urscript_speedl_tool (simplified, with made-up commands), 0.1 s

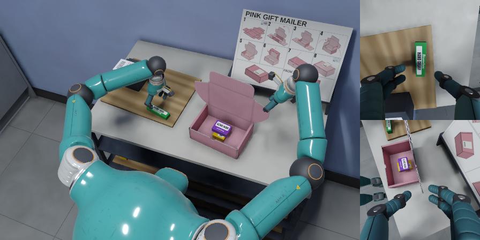R 245 1051 836, -31 91 27, 68 1 74, 34, tips 0 -26 145, 12 25 147, -12 25 147. L -193 1183 990, -13 99 11, -62 0 -78, 58, tips 0 38 146, 12 -37 146, -12 -37 146. Base. Camera 2129, -6 80 60, 100 8 0

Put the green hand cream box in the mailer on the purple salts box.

right: speedl(in_tool([0.000, 0.000, 0.000, 0.00, 0.00, 0.00]), a=5)
right: rq_move(186)
right: set_thumb([0.000, 0.000, 0.000])
right: set_index([0.000, 0.000, 0.000])
right: set_middle([0.000, 0.000, 0.000])
left: speedl(in_tool([0.000, 0.000, 0.000, 0.00, 0.00, 0.00]), a=5)
left: rq_move(137)
left: set_thumb([0.000, 0.000, 0.000])
left: set_index([0.000, 0.000, 0.000])
left: set_middle([0.000, 0.000, 0.000])
set_base([0.000, 0.000, 0.00])
